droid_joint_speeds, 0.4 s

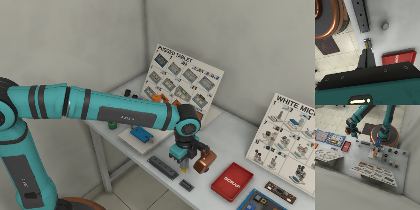R joints 32 -5 114 0 70 53, 517 -271 109, 0 0 -100, 100 10 0, 2. Base. Camera 28 -745 934, 49 61 -62, 77 -64 -3

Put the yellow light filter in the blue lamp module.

[-0.28, -0.19, -0.05, 0.00, 0.23, 0.28, 0.96, 0.000, 0.000, 0.000]
